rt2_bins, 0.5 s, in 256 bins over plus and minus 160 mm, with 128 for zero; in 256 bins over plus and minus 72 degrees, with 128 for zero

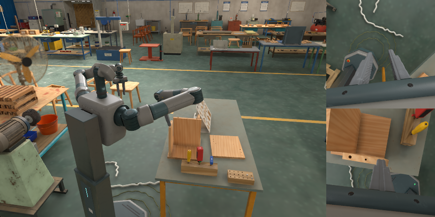R 512 -180 319, 15 -24 -96, -86 -50 -1, 0. L 555 421 416, 0 0 -100, 96 -26 0, 42. Base. Camera -733 -1131 1220, 70 57 -44, 63 -78 -1

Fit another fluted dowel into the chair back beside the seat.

0 134 82 171 128 128 128 211 128 128 128 128 128 128 172 128 128 128
